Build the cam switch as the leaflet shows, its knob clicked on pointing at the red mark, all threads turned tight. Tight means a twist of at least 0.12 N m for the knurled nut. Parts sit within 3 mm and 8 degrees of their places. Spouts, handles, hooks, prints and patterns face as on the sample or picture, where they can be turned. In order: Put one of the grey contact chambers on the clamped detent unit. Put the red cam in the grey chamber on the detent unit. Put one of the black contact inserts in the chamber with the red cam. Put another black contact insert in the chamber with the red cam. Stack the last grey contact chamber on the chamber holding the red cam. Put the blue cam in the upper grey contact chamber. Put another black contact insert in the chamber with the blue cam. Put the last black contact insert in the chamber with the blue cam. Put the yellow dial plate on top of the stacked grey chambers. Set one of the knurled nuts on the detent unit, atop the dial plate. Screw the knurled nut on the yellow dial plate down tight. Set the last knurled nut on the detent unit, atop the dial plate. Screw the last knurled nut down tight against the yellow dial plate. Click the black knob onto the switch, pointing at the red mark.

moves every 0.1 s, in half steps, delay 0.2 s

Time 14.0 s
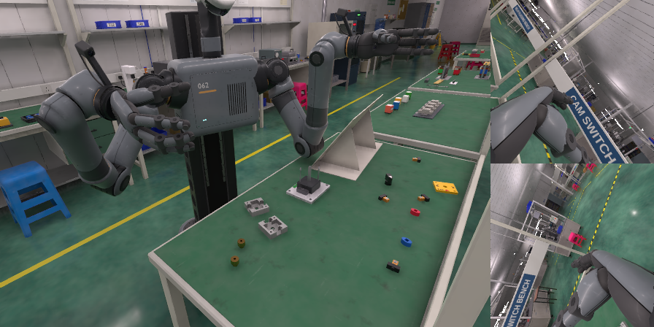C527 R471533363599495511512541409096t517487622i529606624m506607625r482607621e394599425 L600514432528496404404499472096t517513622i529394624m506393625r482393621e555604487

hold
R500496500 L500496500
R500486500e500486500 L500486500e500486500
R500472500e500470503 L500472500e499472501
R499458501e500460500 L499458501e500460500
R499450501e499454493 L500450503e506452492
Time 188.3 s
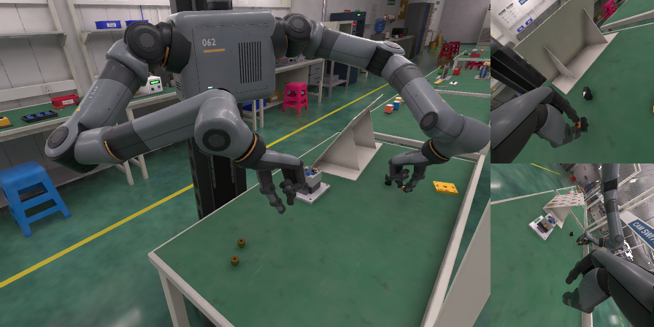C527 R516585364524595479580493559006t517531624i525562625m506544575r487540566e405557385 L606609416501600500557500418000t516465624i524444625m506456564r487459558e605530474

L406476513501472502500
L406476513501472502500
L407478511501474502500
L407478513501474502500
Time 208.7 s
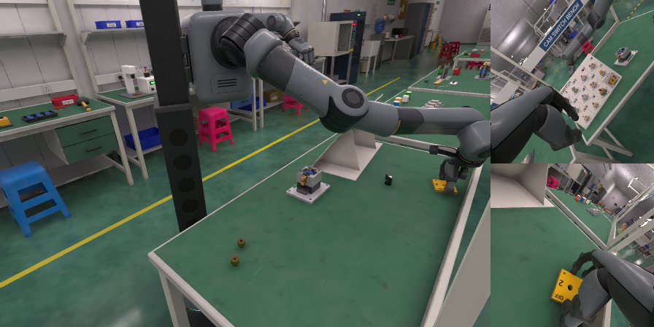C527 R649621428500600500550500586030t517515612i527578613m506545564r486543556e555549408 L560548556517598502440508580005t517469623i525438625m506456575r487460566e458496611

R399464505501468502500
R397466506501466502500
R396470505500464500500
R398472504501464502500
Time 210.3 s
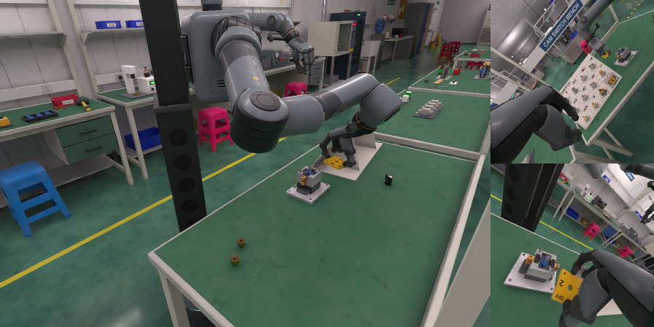C527 R565598432501600500457500590030t517514611i527578613m506545564r486543556e503541366 L560548556517598502440508580005t517469623i525438625m506456575r487460566e458496611

R442508502500480500500
R465516501500488500500
R487512501
R498504501501498502500
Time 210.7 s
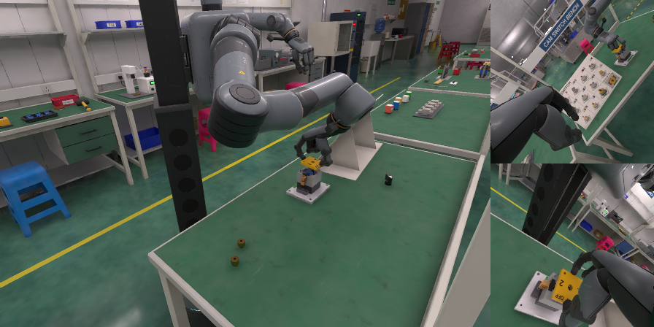C527 R546598433501600500439500579030t517514611i527578613m506545564r486543556e494537364 L560548556517598502440508580005t517469623i525438625m506456575r487460566e458496611

R500500500
R500500500
hold
R499500498497502492500
R497502499498504485500
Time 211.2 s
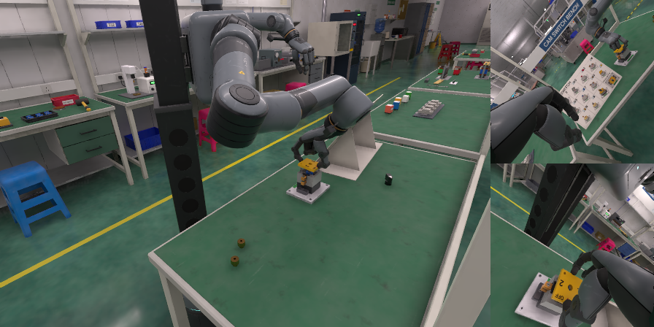C527 R545599433500600501437500578030t517514611i527578613m506545564r486543556e494537364 L560548556517598502440508580005t517469623i525438625m506456575r487460566e458496611

R496506500498502489500
R498510501500500496500
R502512499
R500512500
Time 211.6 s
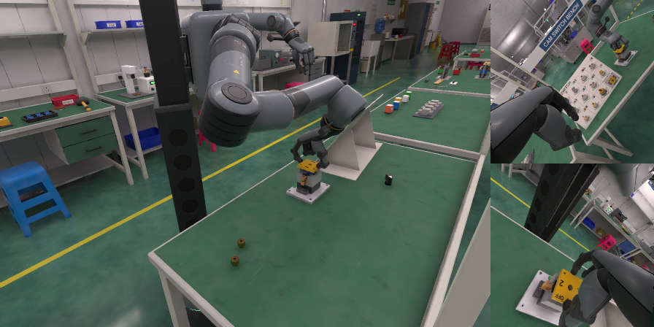C527 R545600433507600499439505579030t517514611i527578613m506545564r486543556e490536364 L560548556517598502440508580005t517469623i525438625m506456575r487460566e458496611

R500510500
R500510500
R500512500
R500512500
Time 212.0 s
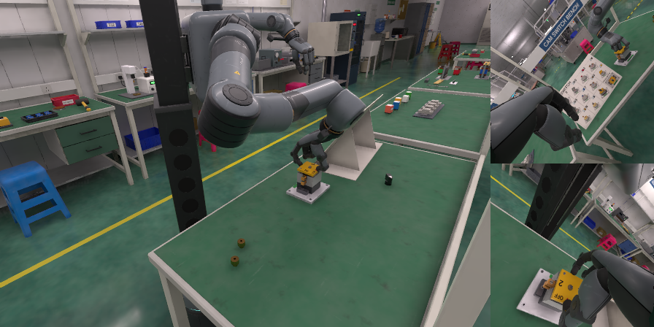C527 R545602433508600499438505579030t517514611i527578613m506545564r486543556e490537364 L560548556517598502440508580005t517469623i525438625m506456575r487460566e458496611

R500510500
R500498500
Rt501503500m500500501r500499501
Rr500499502
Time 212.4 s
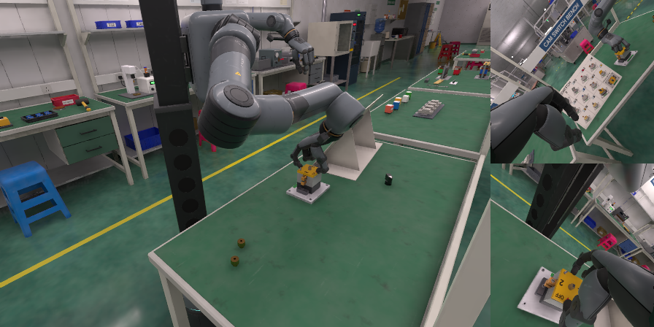C527 R545604433508600499439506579031t517514610i527578613m506545564r486543556e491537364 L560548556517598502440508580005t517469623i525438625m506456575r487460566e458496611

Rt501504499r500499501
hold
Rm500500499
R500500500r500501499
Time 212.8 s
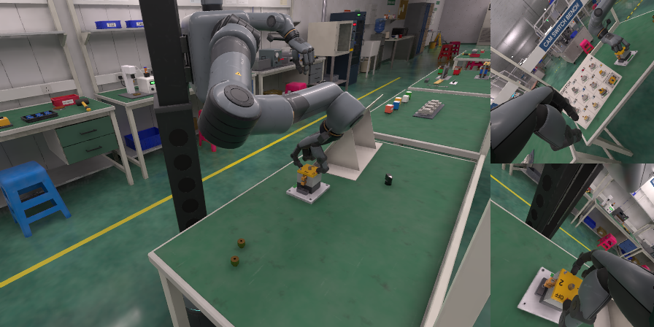C527 R545604433508600499438505579030t517515611i527578613m506545565r487542557e491537364 L560548556517598502440508580005t517469623i525438625m506456575r487460566e458496611

hold
R500502500
R500506500
R500510500
R498510501t501502500
R500500500m500500501r500499501
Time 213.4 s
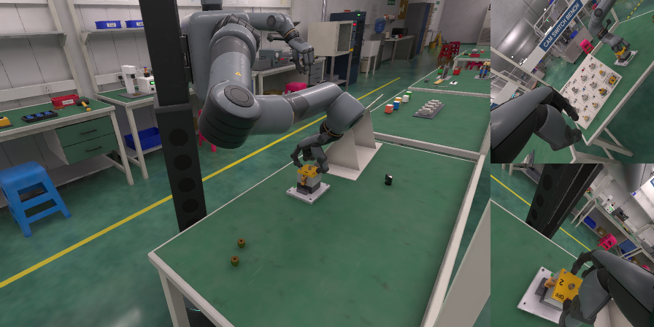C527 R545604433508600499439506579030t517515610i527579613m506545564r486543556e491537364 L560548556517598502440508580005t517469623i525438625m506456575r487460566e458496611

hold
hold
hold
Rt501503500i500497499m500500501r500500501
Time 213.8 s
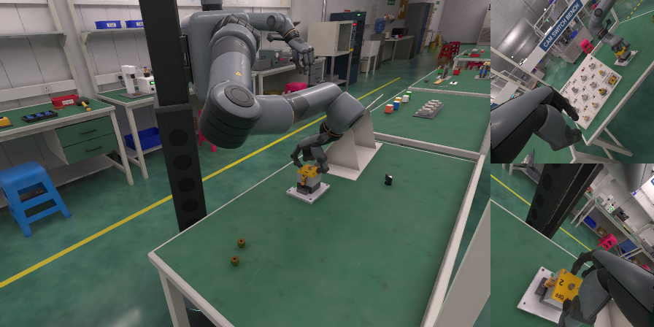C527 R545604433508600499439506579031t517514610i527578612m506545564r486543557e491537364 L560548556517598502440508580005t517469623i525438625m506456575r487460566e458496611

hold
Rt501502500i500498499
R499500498t500501500i500499500
Rt500499501i500501501m500500499r500500499
Rt500498502i500502503
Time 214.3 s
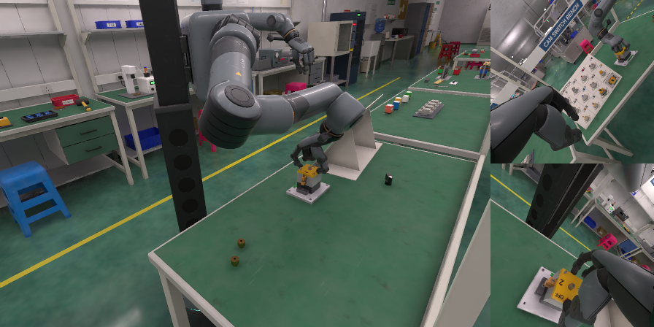C527 R545604433508600499438506579031t517514610i527578612m506545565r487542558e491537364 L560548556517598502440508580005t517469623i525438625m506456575r487460566e458496611

Ri500502503
Rt500499502
Rt500499502i500500501
R498498501
R498496501
R500494500
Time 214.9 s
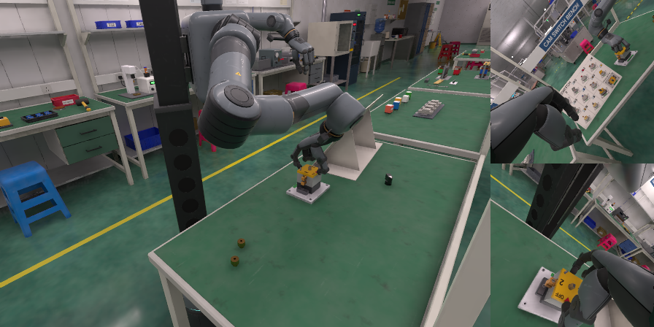C527 R545604433508600499438505579035t517512612i527581615m506545564r487542557e491537364 L560548556517598502440508580005t517469623i525438625m506456575r487460566e458496611

Rm500500502r500499502
Rt500499501i500501500m500499505r500499505
Rm500499507r500499505
Rt500499500i500502499m500499507r500499506
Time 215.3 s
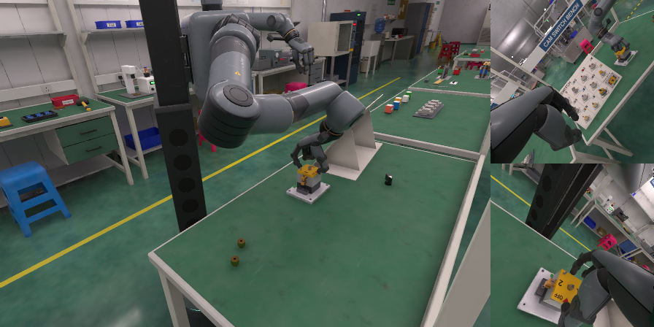C527 R545603433508600499438505579035t517511613i527581616m506545565r487542558e490537364 L560548556517598502440508580005t517469623i525438625m506456575r487460566e458496611

Ri500501500m500500505r500499505
Ri500501500m500500503
hold
R503494501m500500501r500500501
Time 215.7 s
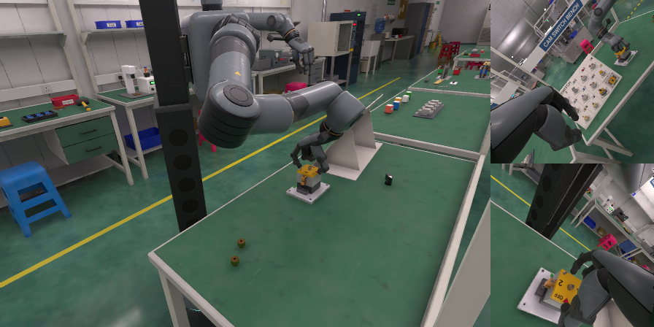C527 R545603433508600499438505579036t517510614i527582615m506543573r487540565e490537364 L560548556517598502440508580005t517469623i525438625m506456575r487460566e458496611

R512480500
R528472496503502501500
R560482493506504506500
R586498490509504506500
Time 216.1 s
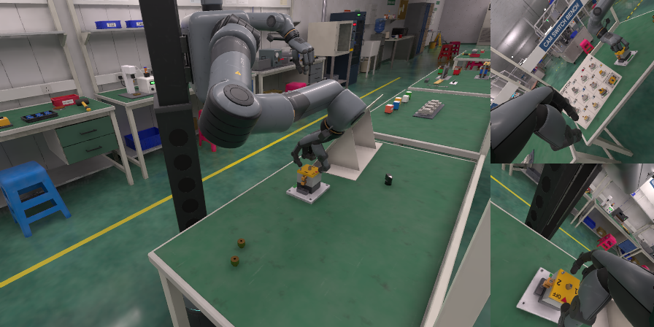C527 R545602433508600499438505579036t517510614i527582615m506543574r487540566e491537364 L560548556517598502440508580005t517469623i525438625m506456575r487460566e458496611

R597506488510506505500
R590504488510512505500
R566494489512520504500
R544482491512528500500
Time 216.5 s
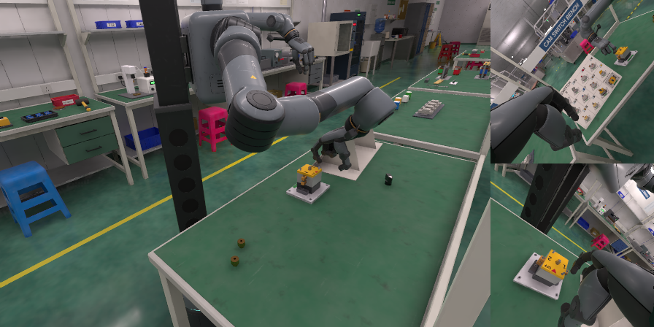C527 R562600431504600505441498581036t517510614i527582615m506544574r487540567e503541367 L560548556517598503440508580005t517469623i525438625m506456575r487460566e458496611

R526472488508532495500
R517466486502528489500
R527464483492512484500
R538464481483498480500
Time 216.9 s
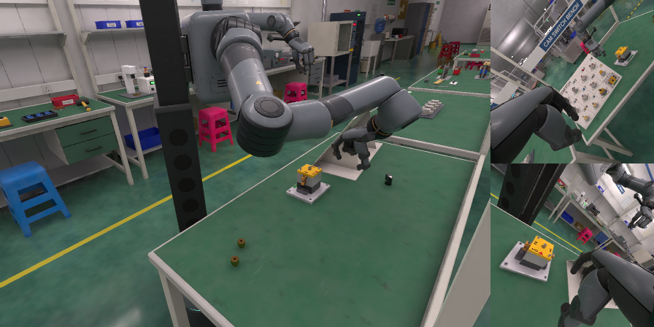C527 R573597429504599512455491589036t517510614i527582615m506544574r487540567e505544368 L560548556517598503440508580005t517469623i525438625m506456575r487460566e458496611

R540468481480490480500
R534472483482490483500
R525478487487492487500
R516486492492494491500
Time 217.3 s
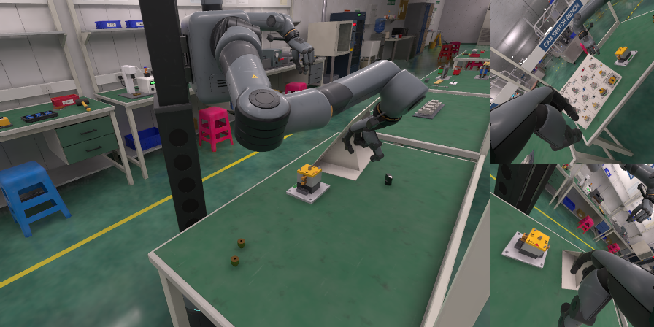C527 R581589424519598503460505591036t517510614i527582615m506544574r487540567e505540366 L560548556517598502440508580005t517469623i525438625m506456575r487460566e458496611

hold
hold
hold
B500500498
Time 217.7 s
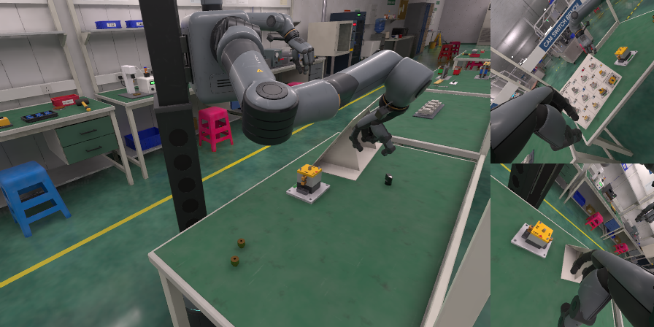C527 R586585422526597497456514589036t517510614i527582615m506544574r487540567e508537366 L560548556517598502440508580005t517469623i525438625m506456575r487460566e458496611

B500500494
B500500488
B500500481
B500500475
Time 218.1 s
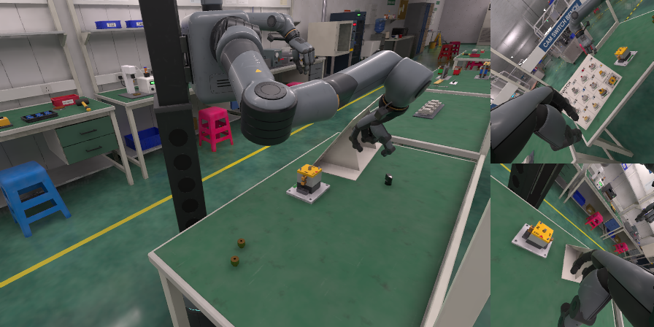C527 R585585421526597497457514589036t517510614i527582615m506544574r487540567e507537365 L561548555517598502441508580005t517469623i525438625m506456575r487460566e459496611

R501500497 B500500470
B500500466
R499500498 L502500499 B500500461
R499500498499500498500 B500500456
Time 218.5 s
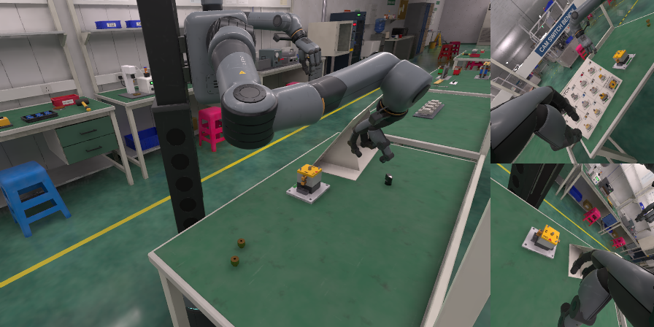C527 R580585411525597495464514592036t517510614i527582615m506544574r487540567e499537363 L566548547517598501448508585005t517469623i525438625m506456575r487460566e468496611

B500500451
B500500447
B500500442
L499500499 B500500438
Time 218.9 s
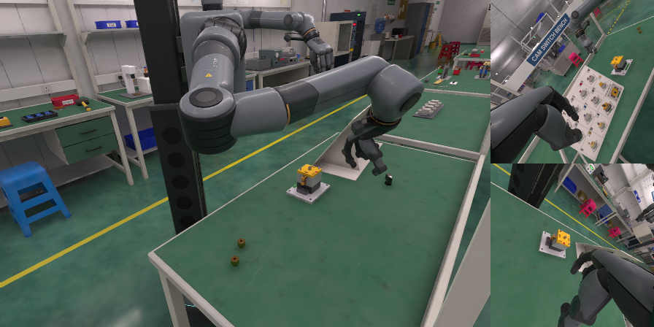C527 R569585396525596491478515596036t517510614i527582615m506544574r487540567e483537359 L575548532517598499460508591005t517469623i525438625m506456575r487460566e485496609

B500500434
R498500499 B500500431
B500500428
B500500425
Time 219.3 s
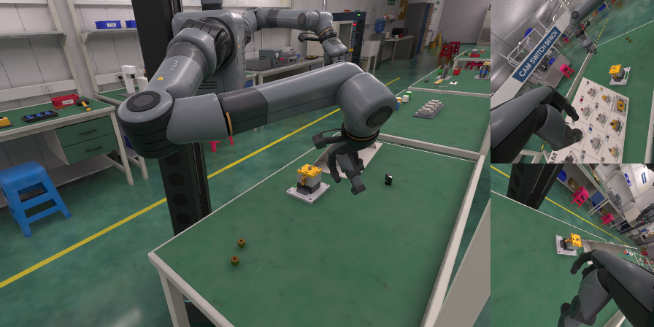C527 R551585377523596486497515599036t517510614i527582615m506544574r487540567e460537357 L582548509517598495478508597005t517469623i525438625m506456575r487460566e509496603

L501498498 B500500422
B500500419
L498500499 B500500417
B500500416
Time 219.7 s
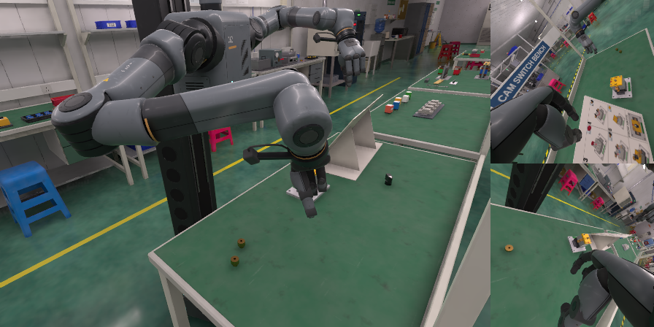C527 R528585361519596482516515597036t517510614i527582615m506544574r487540567e432537361 L585548484515598492498508600005t517469623i525438625m506456575r487460566e535497589

B500500416
B500500415
B500500414
B500500414
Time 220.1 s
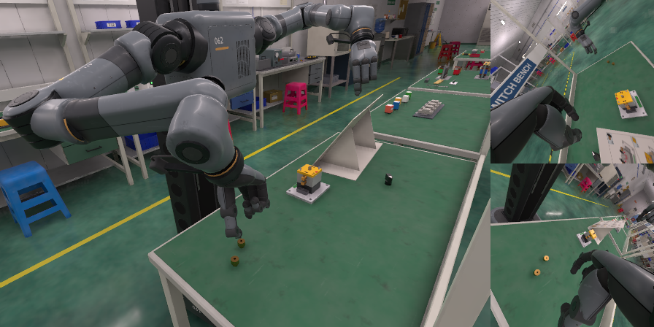C527 R491585348513596477543515589036t517510614i527582615m506544574r487540567e403537373 L581548450512598488526508596005t517469623i525438625m506456575r487460566e560497567

B500500414
B500500415
B500500417
B500500419
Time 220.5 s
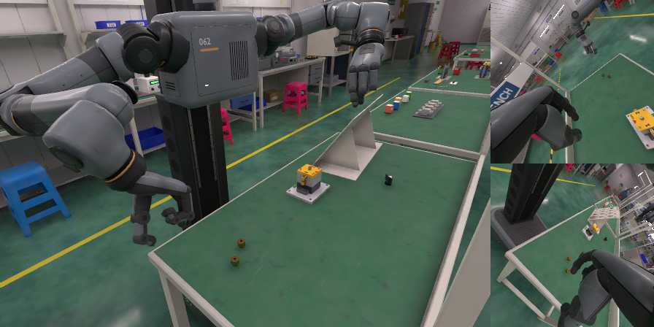C527 R456585345507596474565515575036t517510614i527582615m506544574r487540567e377537392 L569548420509598485550508586005t517469623i525438625m506456575r487460566e579497539

B500500421
B500500423
B500500425
B500500428
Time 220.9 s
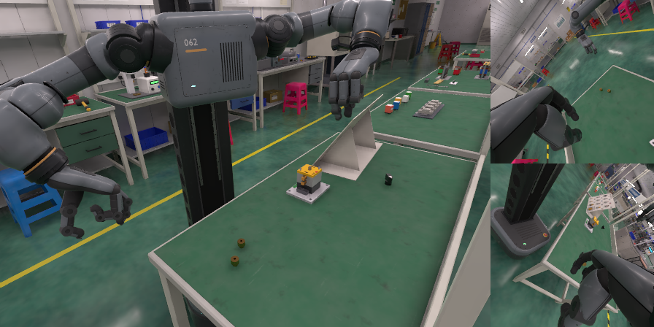C527 R423585351501596473581515557036t517510614i527582615m506544574r487540567e357537416 L551548396505598483570508571005t517469623i525438625m506456575r487460566e590497509

B500500432
B500500436
B500500440
B500500444
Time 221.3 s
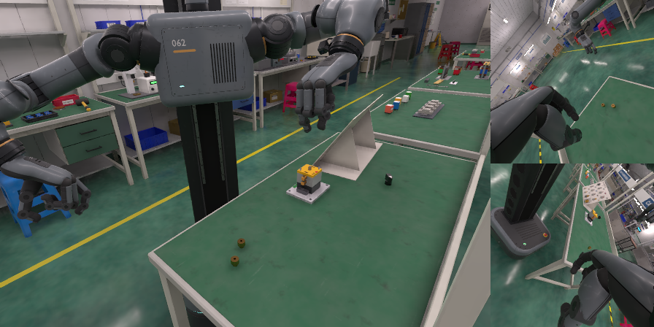C527 R396585362495596474591515538036t517510614i527582615m506544574r487540567e346537441 L530548379501598483583508555005t517469623i525438625m506456575r487460566e593497480

L503500500 B500500448
B500500453
R503498500 B500500458
B500500463
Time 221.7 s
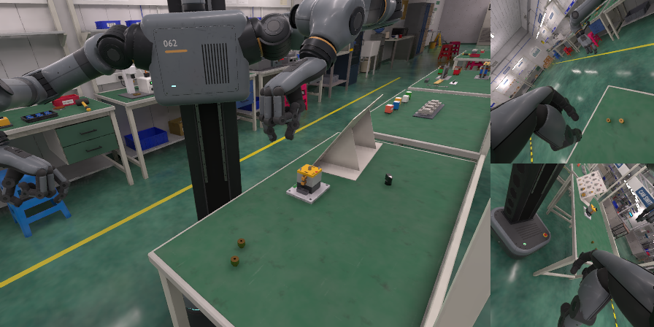C527 R377585375491596475596515522036t517510614i527582615m506544574r487540567e340537462 L513548369499598483591508540005t517469623i525438625m506456575r487460566e591497458

B500500468
B500500474
B500500479
L502500501 B500500484
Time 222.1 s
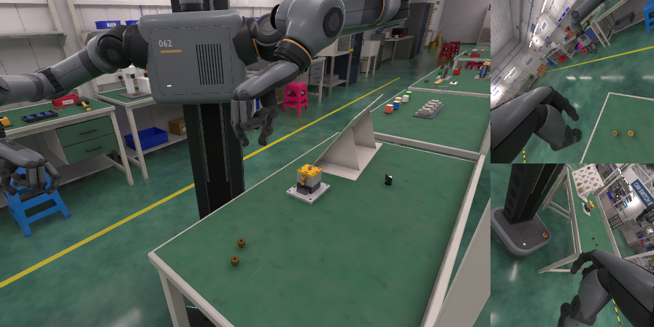C527 R367585384488596476598515512036t517510614i527582615m506544574r487540567e339537476 L501548365497598483595508530005t517469623i525438625m506456575r487460566e587496443

R501500498 B500500490
B500500496
B495500500
B484500500
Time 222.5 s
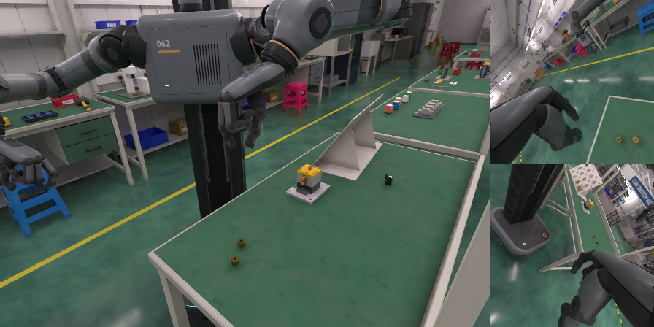C527 R362585389487596477599515507036t517510614i527582615m506544574r487540567e339537483 L495548363496598483596508526005t517469623i525438625m506456575r487460566e585496437

B471500500
B459500500
B449500500
B443500500
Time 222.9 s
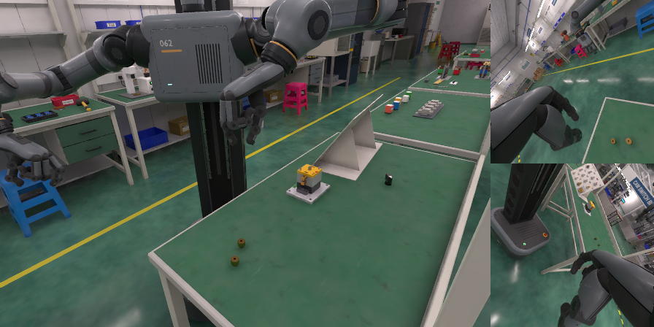C527 R363586398487597477599515507036t517510614i527582615m506544574r487540567e339537489 L496548371496599484596508525005t517469623i525438625m506456575r487460566e585496443

B439500500
B438500500
B440500500
B445500500
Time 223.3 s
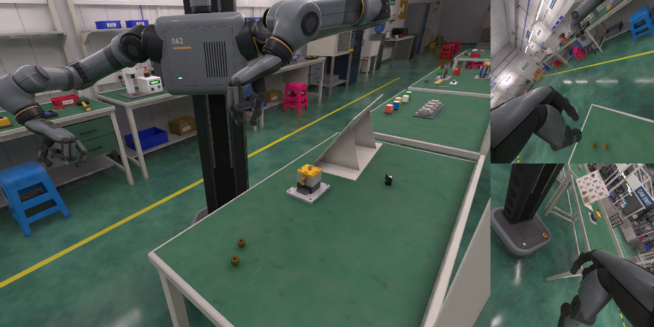C527 R365585424487596477599515507036t517510614i527582615m506544574r487540567e342537513 L498548397496599483596508525005t517469623i525438625m506456575r487460566e587496467

L501500498 B453500500
B463500500
B475500500
B488500500
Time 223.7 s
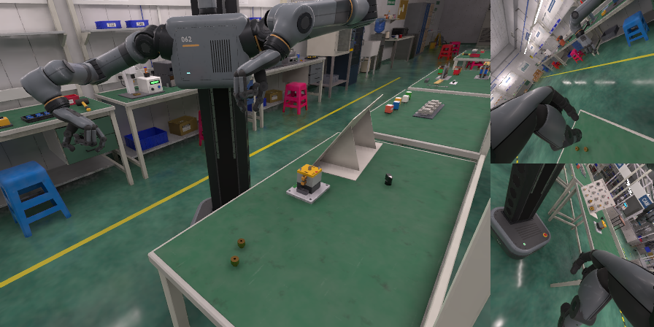C527 R367585445487596477599515507036t517510614i527582615m506544574r487540567e344537538 L500547419496598483596509525005t517469623i525438625m506456575r487460566e589496492

hold
hold
hold
hold
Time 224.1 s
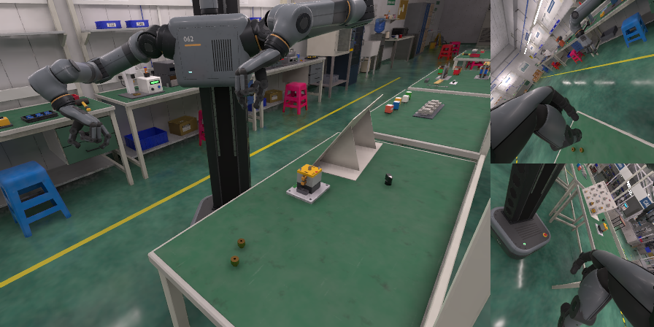C527 R367585451487596477599515507036t517510614i527582615m506544574r487540567e344537545 L501547425496598483596508525005t517469623i525438625m506456575r487460566e590496499

hold
hold
hold
E503500
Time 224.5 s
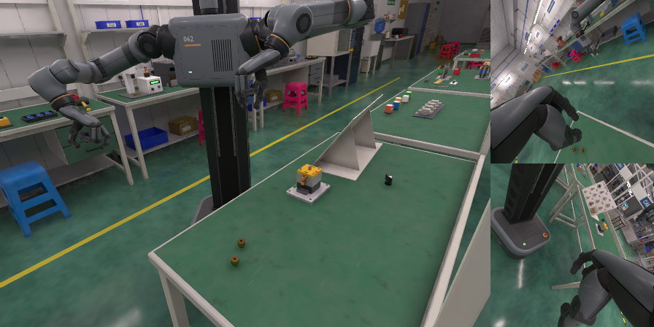C527 R367585451487596477599515507036t517510614i527582615m506544574r487540567e344537544 L501547425496598483596508525005t517469623i525438625m506456575r487460566e590496499

E517500
E543500
E574500
E604500
